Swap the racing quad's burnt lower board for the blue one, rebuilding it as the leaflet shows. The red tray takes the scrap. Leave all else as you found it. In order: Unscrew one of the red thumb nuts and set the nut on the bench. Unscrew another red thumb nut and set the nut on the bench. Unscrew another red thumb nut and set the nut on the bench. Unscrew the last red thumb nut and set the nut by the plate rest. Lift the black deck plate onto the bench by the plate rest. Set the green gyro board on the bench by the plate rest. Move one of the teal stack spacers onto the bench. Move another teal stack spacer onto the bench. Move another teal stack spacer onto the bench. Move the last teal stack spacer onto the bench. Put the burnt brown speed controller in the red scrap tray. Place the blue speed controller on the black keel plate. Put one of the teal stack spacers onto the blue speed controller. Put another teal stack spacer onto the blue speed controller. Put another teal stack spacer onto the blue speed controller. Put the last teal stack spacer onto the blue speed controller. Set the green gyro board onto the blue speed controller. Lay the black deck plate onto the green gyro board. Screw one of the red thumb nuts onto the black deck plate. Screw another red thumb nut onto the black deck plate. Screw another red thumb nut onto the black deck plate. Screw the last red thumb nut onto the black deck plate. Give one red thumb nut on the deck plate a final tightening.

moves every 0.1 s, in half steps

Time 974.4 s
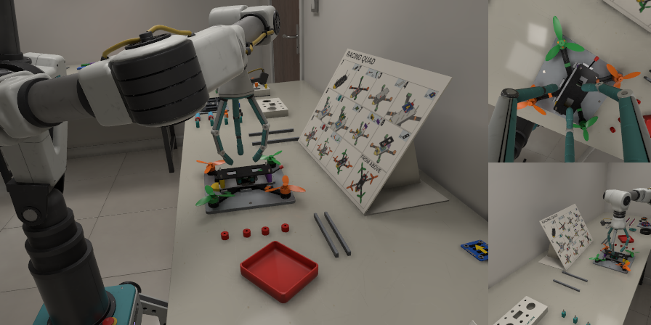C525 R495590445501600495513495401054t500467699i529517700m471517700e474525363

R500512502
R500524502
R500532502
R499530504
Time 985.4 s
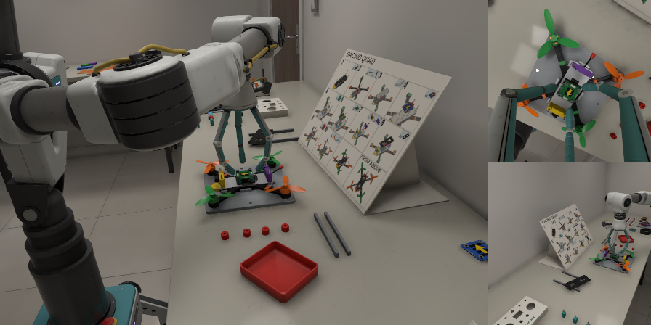C525 R496595441500600500513500401055t500466699i530517700m471517699e472530356

R498528502
R498524502
R498514502
hold
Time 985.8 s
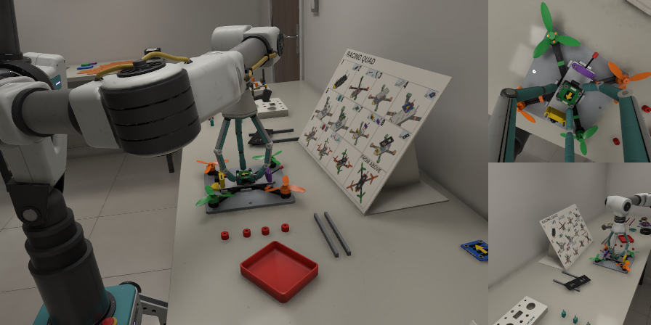C525 R496600441501600500513500401055t500466699i530517700m471517699e472532356

hold
hold
Rt500502500i497498500m502499500
Rt500505500i495497500m504498500
hold
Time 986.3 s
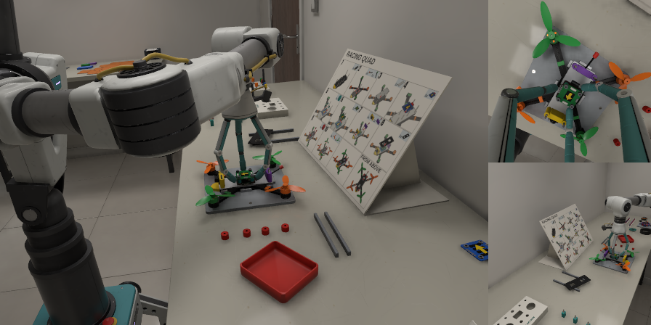C525 R496600441501600500513500401050t500468699i527516700m473516699e472532356

Rt500505500i495497500m504498500
Rt500505500i495497500m504498500
Ri499500499m499500500
Rt500500501i498499499m501500500
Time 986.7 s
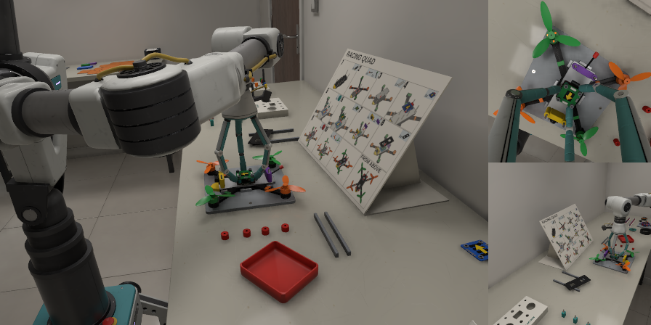C525 R496600441501600500513500401043t500474699i525514700m474515700e472532356

Rt500503499i492496498m507497499
Rt500508498i487493497m512493497
Rt500509497i487493497m513493497
hold
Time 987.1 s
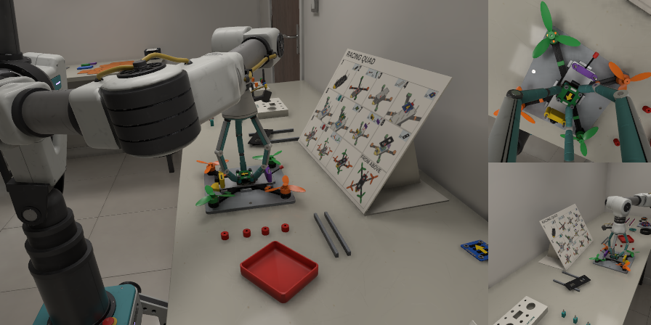C525 R496600441501600500513500401040t500476699i523512699m475513699e472532356

Rm512495497
Rt500506499
Rm513496497
hold
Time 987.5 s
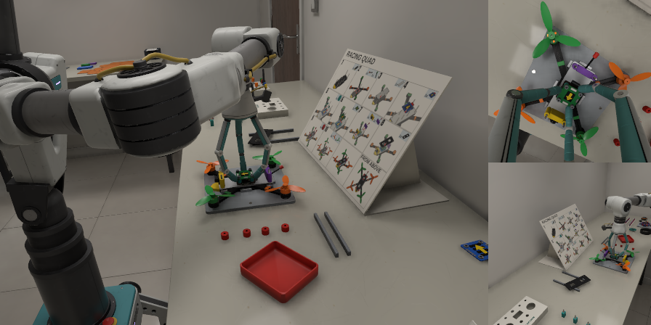C525 R496600441501600500513500401040t500476699i523512699m475513699e472532356

hold
Ri487495496
hold
hold
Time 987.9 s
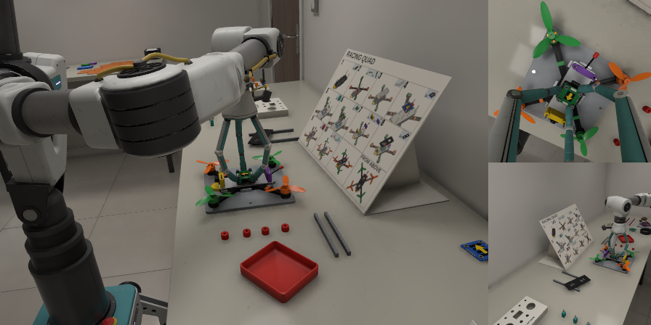C525 R496600441501600500513500401040t500476699i523512699m475513699e472532356

R498492502
R498486502e497490495
R498480502
R498478502
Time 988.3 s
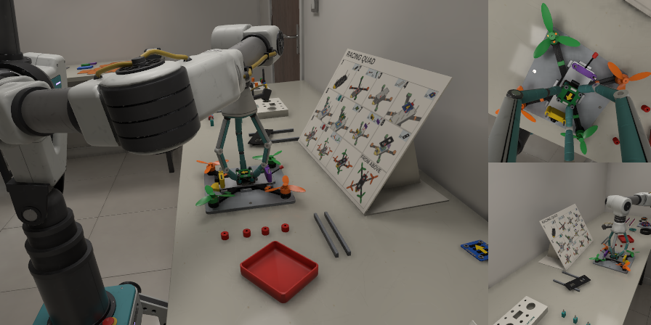C525 R496598441501600500513500401040t500476699i523512699m475513699e472530356

hold
hold
R498496502
hold
Ri486496497m513496497
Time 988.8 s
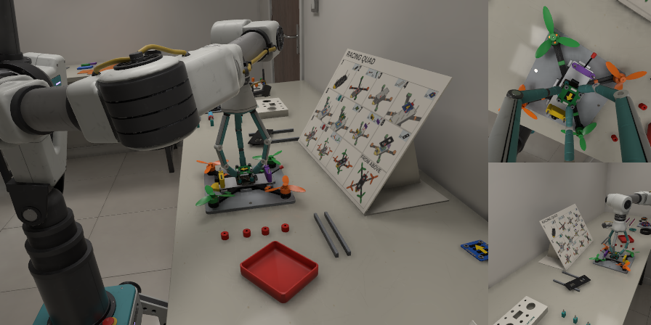C525 R496597441501600500513500401040t500476699i523512699m475514699e472529356

hold
R500484500
R503460497
R518444481
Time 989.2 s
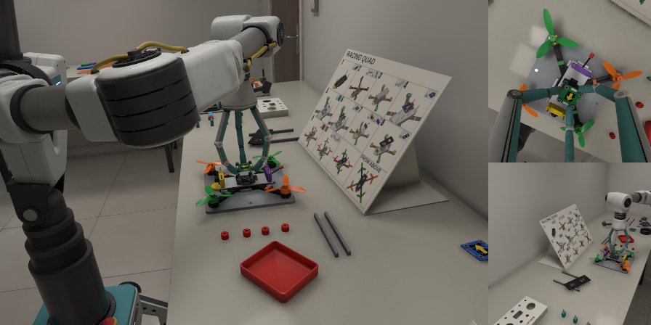C525 R496593441501600500513500401040t500476699i523513699m475514699e471529356

R542450456
R566470433
R581492417
R587504412
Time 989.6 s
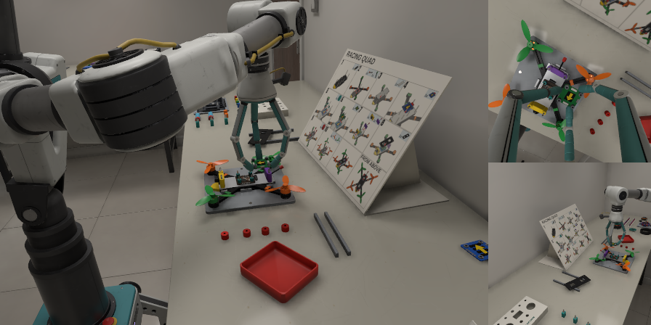C525 R508589429500600500513500401040t500476699i523513699m475514699e468527351

R587508411t500504499i486495496m514497497
R587510411
R587510411498502500500e488506481
R585514412e492506488
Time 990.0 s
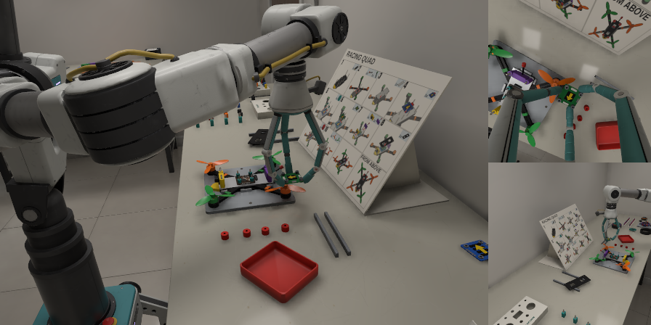C525 R523591414500600500513500401040t500476699i523513699m475515699e466529346

R582522414e499510496
R569538429e499520496
R545558453e501528496
R521562478e502528498
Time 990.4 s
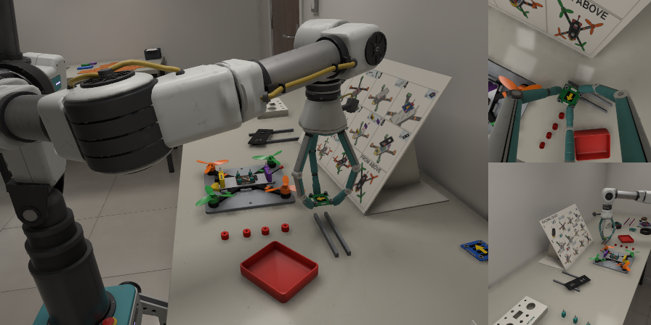C525 R534598402499600500512500401040t500476699i523513699m475515699e465532346

R506550493
R500532500
R498522502
R497514503
